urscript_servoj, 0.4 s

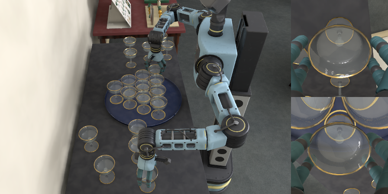R joints 76 50 -87 131 79 -90 99, 342 -133 107, 0 0 -100, 95 -32 0, 70, tips 19 -42 131, 19 44 131, -19 43 131, -19 -44 131. L joints 100 114 -106 107 84 -85 -101, 288 556 103, 0 0 -100, 9 100 0, 87, tips 18 51 131, 19 -52 132, -19 -51 132, -19 51 131. Torso joints 610. Base. Camera 197 1126 1080, 12 -72 -69, -99 -15 -1
servoj([1.3296, 0.8805, -1.5128, 2.2840, 1.3715, -1.5706, 1.7219]) # right
rq_move(95) # right
set_thumb([0.019, -0.042, 0.131]) # right
set_index([0.019, 0.044, 0.131]) # right
set_middle([-0.019, 0.043, 0.131]) # right
set_ring([-0.019, -0.044, 0.131]) # right
servoj([1.7535, 1.9824, -1.8554, 1.8712, 1.4668, -1.4800, -1.7574]) # left
rq_move(57) # left
set_thumb([0.018, 0.051, 0.131]) # left
set_index([0.019, -0.052, 0.132]) # left
set_middle([-0.019, -0.051, 0.132]) # left
set_ring([-0.019, 0.051, 0.131]) # left
set_torso([0.610])
set_base([0.000, 0.000, 0.0000])

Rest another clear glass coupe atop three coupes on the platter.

servoj([1.3291, 0.8812, -1.5133, 2.2842, 1.3706, -1.5703, 1.7216]) # right
rq_move(56) # right
set_thumb([0.019, -0.054, 0.131]) # right
set_index([0.019, 0.054, 0.131]) # right
set_middle([-0.019, 0.054, 0.131]) # right
set_ring([-0.019, -0.055, 0.131]) # right
rq_move(86) # left
set_thumb([0.019, 0.044, 0.131]) # left
set_index([0.019, -0.046, 0.132]) # left
set_middle([-0.019, -0.047, 0.132]) # left
set_ring([-0.019, 0.044, 0.131]) # left
set_base([0.000, 0.000, 0.0001])
